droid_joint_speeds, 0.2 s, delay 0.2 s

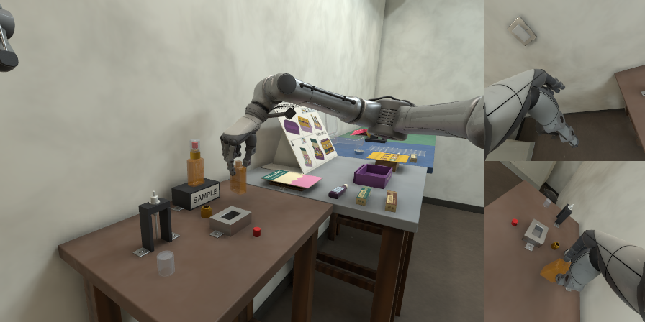R joints 26 81 -11 106 97 -70 -29, 595 -479 97, 9 -10 -99, 62 78 -2, 11, tips 15 30 134, 17 66 135, 7 48 68, -11 46 60. L joints 97 44 -59 99 70 -97 72, 690 53 319, 0 0 -100, -100 0 0, 104, tips 9 10 133, 25 -112 135, 6 -113 135, -11 -113 131. Torso joints 577. Camera 446 204 292, 19 -95 -24, -98 -20 1

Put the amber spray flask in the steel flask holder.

[0.24, -0.11, -0.38, 0.58, -1.22, -0.44, 2.09, 1.00, 0.000, 0.000, 0.000, 0.000, 0.000, 0.000, 0.000, 0.000, 0.000, 0.000, 0.000, 0.000, 0.00, 0.00, 0.00, -0.01, 0.00, 0.00, 0.00, 0.00, 0.000, 0.000, 0.000, 0.000, 0.000, 0.000, 0.000, 0.000, 0.000, 0.000, 0.000, 0.000, -0.002]
